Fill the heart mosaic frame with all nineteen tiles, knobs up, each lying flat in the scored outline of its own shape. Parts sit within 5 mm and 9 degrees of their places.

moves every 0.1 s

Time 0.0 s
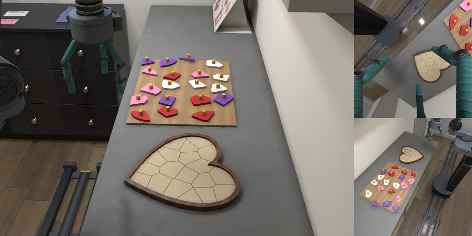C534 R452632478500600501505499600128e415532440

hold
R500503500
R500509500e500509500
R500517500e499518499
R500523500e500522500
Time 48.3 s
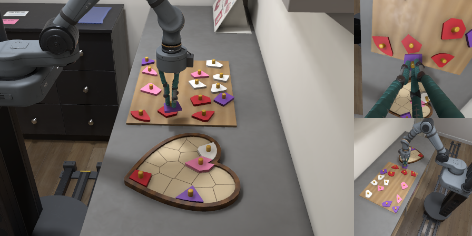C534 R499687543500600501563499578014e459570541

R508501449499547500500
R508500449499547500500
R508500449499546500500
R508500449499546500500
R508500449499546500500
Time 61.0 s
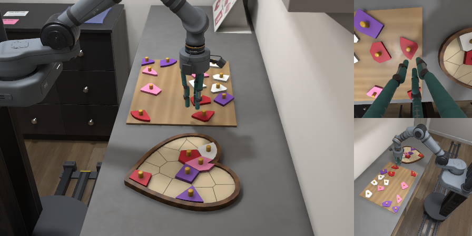C534 R517689551500600500561500421027e468581548

R506500563501492500500
R507500562501491500500
R507501562501491500500
R507502562501492500500
R507504561500492499500
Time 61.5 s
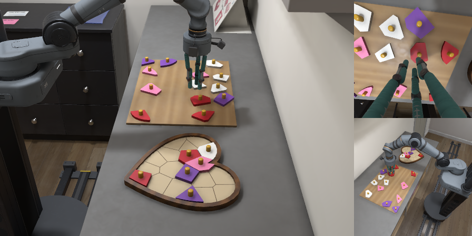C534 R520689586499600500573501432027e469589569

R507505558500492499500
R505506550501494500500
R505506539501495500500
R504505525501497499500
R502503513
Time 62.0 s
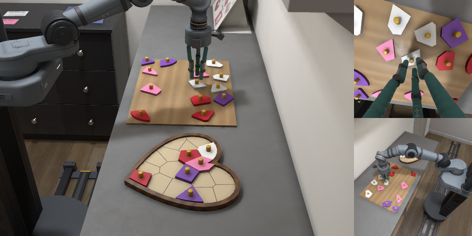C534 R522692607500600500579501439027e470602583

R501501505501499499500
hold
hold
hold
hold
R501506499
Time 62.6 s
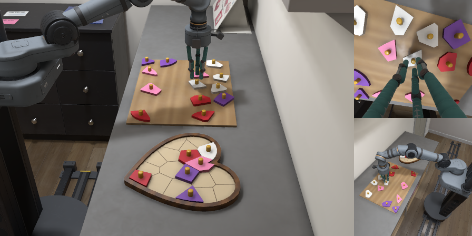C534 R522692608500600501580500440027e470602584

R501511499
R501514499499501500500
R500514500499501500481
R500510500
R500505500
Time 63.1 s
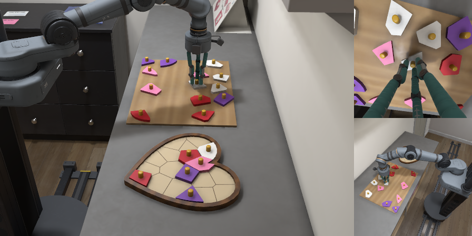C534 R522699608500600500579500439022e471606585

hold
hold
hold
hold
hold
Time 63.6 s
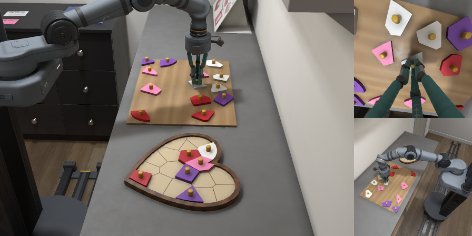C534 R522699608500600500579500439014e471606585

R500495500
R500489499500499500500
R500483496500497500500
R500480491500494500500
R500480479500485500500
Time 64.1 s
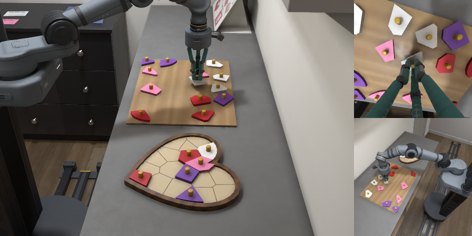C534 R522692606501600500582500443014e470601583

R500483466500476500500
R500488453500467501500
R500493443500460501500
R501497439500456501500
R501499437500455500500
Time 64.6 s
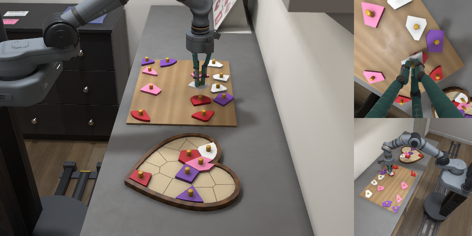C534 R523687583501600500600499495014e471589565

R500500437500454500500
R500500437500454501500
R500500437500454501500
R501500437500454500500
R501500437500454500500
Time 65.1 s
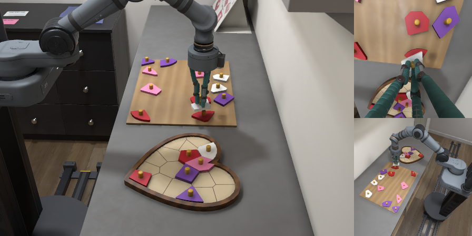C534 R524687545501600501562499579014e472585541

R500500437499454500500
R500501437499454500500
R501500438500454500500
R501500438500455500500
R501500441500457500500
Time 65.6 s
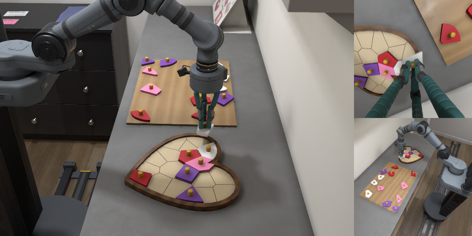C534 R525687510501600500480500598014e472588518

R501500450500463500500
R501500461499471500500
R501500475499481500500
R500500487499490500500
hold
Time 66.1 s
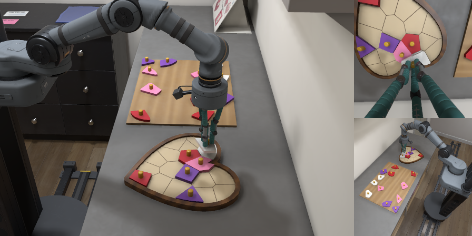C534 R525687492500600500438500578014e472593506

R500500499500499500500
hold
hold
B500499500
B500492500
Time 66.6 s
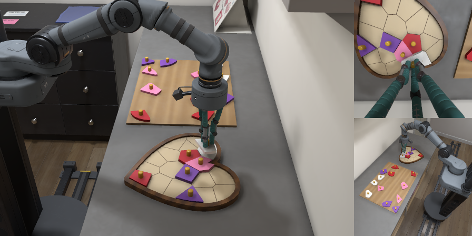C534 R525687491500600500437500578014e472593506

B500478500
B501463500
B501452499
B500445499
B501444499
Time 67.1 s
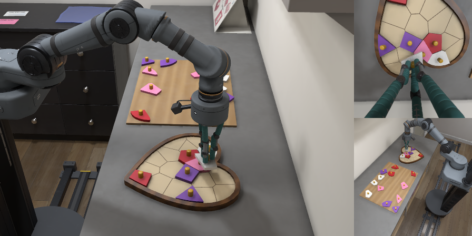C534 R524687470500600500438500578014e471593485

B501448500
R501501501500499500500 B500457500
R500500502 B501469500
B501484500
hold
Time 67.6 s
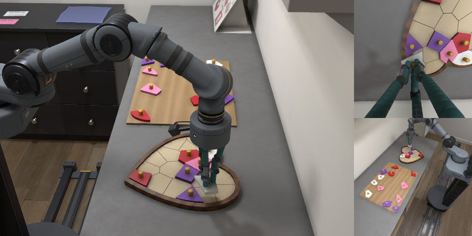C534 R523687449501600501437500578014e470593464

hold
hold
hold
hold
hold
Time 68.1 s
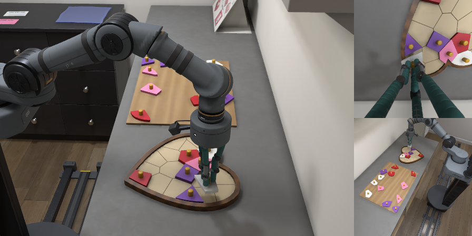C534 R523687450500600500437500578014e470593465

hold
R500500502500501500500
R500500503
R500501504500501500500
R500503505500501500500
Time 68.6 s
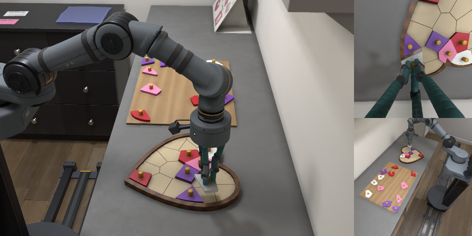C534 R523687451500600500438500578014e470592465

R500506503500501500500
R500509501
R500515500
R500519500
R500518500
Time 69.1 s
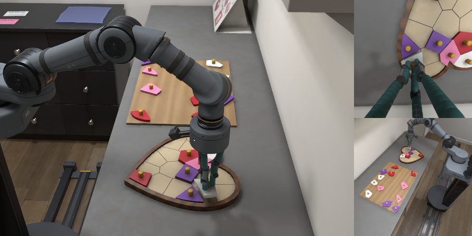C534 R523694452500600500439500579014e471595465

R500514500
R500509499
R500505499
R500502499
hold
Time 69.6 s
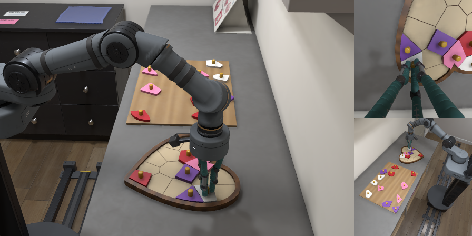C534 R523698452501600500439500579014e472598465

R500500499500499500500
hold
hold
R500500500500500500513
hold
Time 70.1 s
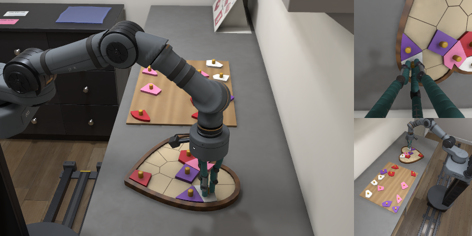C534 R523698452501600500438500578014e472598465

hold
hold
hold
hold
hold
R500496500
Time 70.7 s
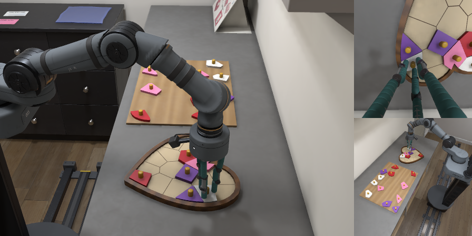C534 R523698452501600500438500578027e472598465

R500492501
R501487503
R503484509
R507485521500500499500
R511487534
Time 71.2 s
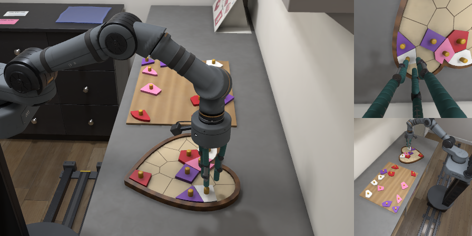C534 R525691458502600501438501578027e471594468

R515491547500500499500
R520495556500500498500
R521498561500500498500
R521499561500501498500
R520500560500501497500
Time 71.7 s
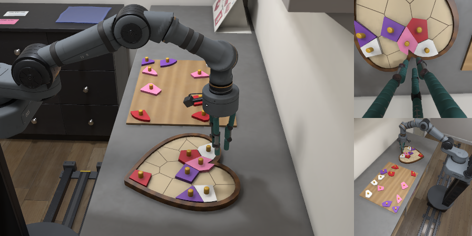C534 R535689489505600501439502579027e476596487

R519501558
R517501550501500498500
R514500539501500498500
R509500523
R505500512
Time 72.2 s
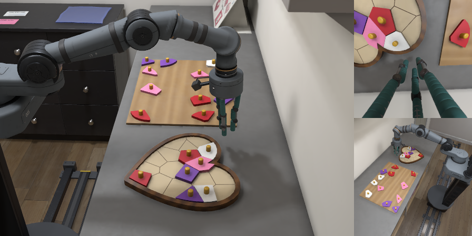C534 R542689511507600501439504579027e479604503

R503500504
hold
hold
B500501500
B500505500
B500513500
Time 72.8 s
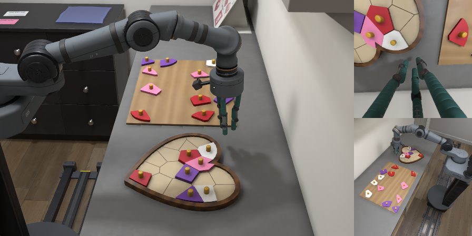C534 R543689512508600502439503579027e479605505

B499523500
B499532500
B500540500
B499547500
B499554500
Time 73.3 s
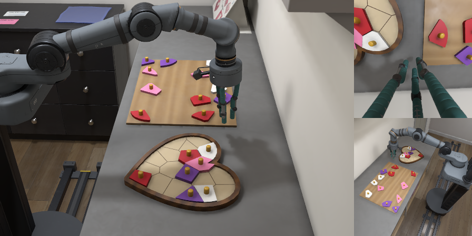C534 R543689528508600502439503579027e480605523

B499559500
B499563500
B499567500
B499569500
B499569500
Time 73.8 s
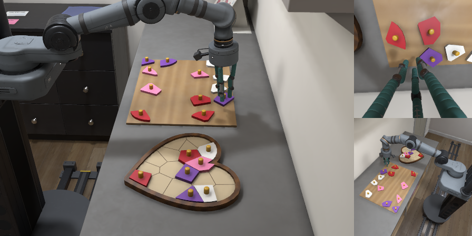C534 R545689562507600502439503579027e482605558

B499567500
B499565500
B499562500
B499558500
B499552500
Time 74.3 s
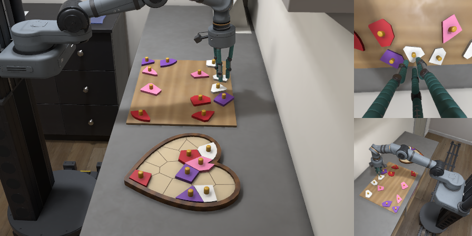C534 R546689601508600501439504579027e483605594

B499545500
B499537500
B500529500
B500520500
B499511500
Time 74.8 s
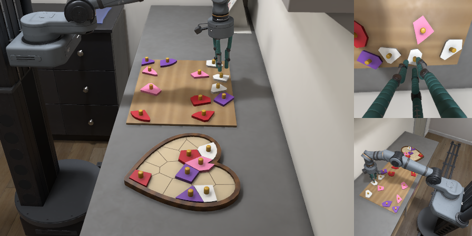C534 R547689621508600501439504579027e484605613

hold
hold
hold
hold
hold
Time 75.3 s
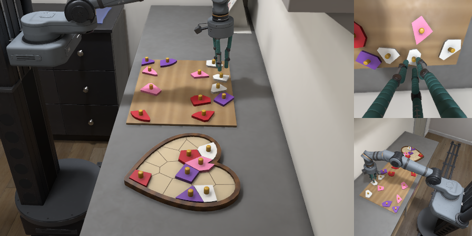C534 R547689621508600501439503579027e484605613

hold
hold
R501505501
R501510501
R501515501
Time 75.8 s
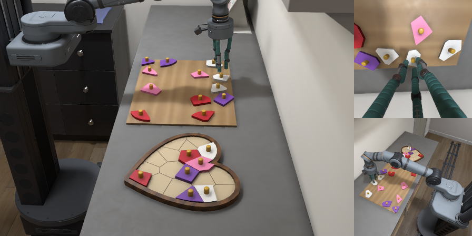C534 R547691621507600501439503579027e484607614

R502517501
R502516501
R502513501500499499481
R501509500
R500504499500500500500
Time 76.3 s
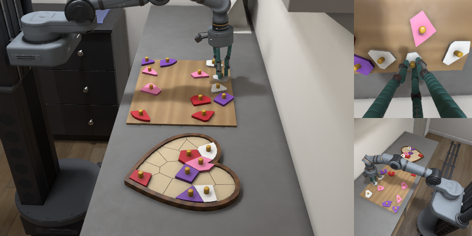C534 R548698622508600501438504579026e485611614

hold
hold
R500501500
hold
hold
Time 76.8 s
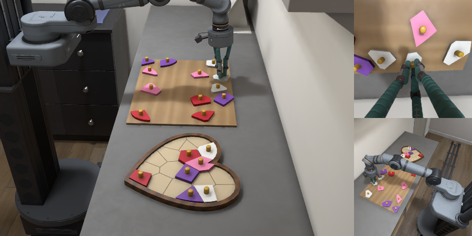C534 R548699622508600501438504579014e485612614

hold
R500496500
R500490500
R499483497500502500500
R496480491500506500500
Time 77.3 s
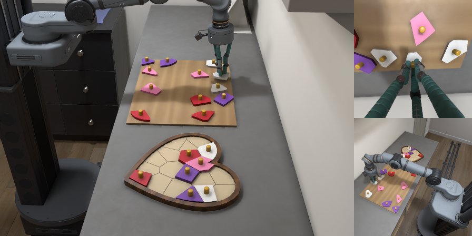C534 R548696621508600501439504579014e485609614

R490481479501514501500
R483484467502522502500
R477488453502530502500
R473492444502536502500
R470496440502539502500
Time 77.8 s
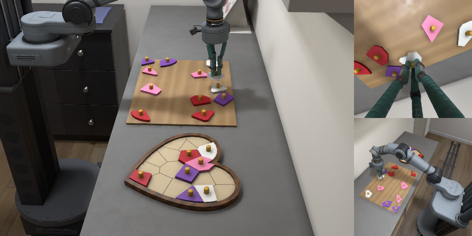C534 R538687600507600501481500598014e479592600

R469499439502541502500
R469500438502541502500
R470500438501541502500
R470500438501541503500
R470500438501541503500
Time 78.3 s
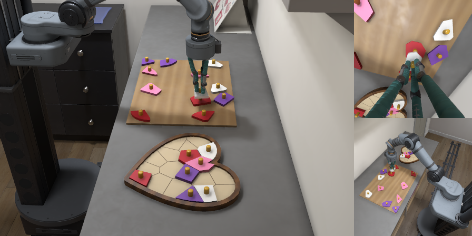C534 R522687566504600501556497583014e471584580

R470500438501541502500
R470500438500541502500
R470500438500541502500
R470500438500541502500
R470500437499540502500
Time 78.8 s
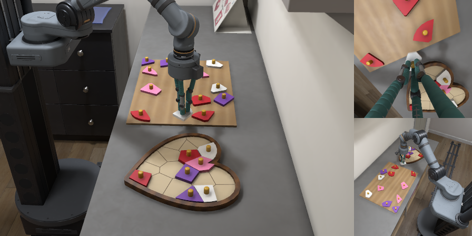C534 R508687535501600501596499526014e463585559

R470500438499540502500
R471500438499541501500
R471501438498541501500
R471502439498540502500
R472503442498538502500
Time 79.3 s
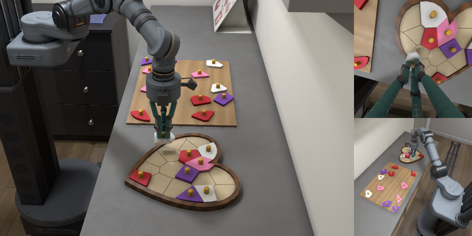C534 R490687497498600501583502444014e454595538

R477506450498532501500
R482509460498526500500
R489510475499516500500
R495511487499508500500
R499509495499503500500
